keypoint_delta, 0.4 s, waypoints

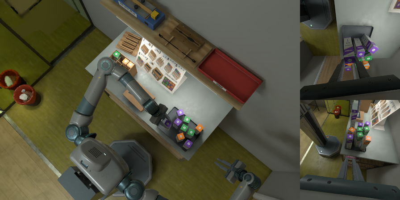R 351 1461 16, -44 82 37, 65 0 76, 16. L 45 1478 262, 43 87 -27, 53 0 85, 41. Base. Camera 1723, -5 96 28, 100 5 0

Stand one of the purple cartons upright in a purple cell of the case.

R499500500501499501501499501 L407439600497499539535499532 B500500500
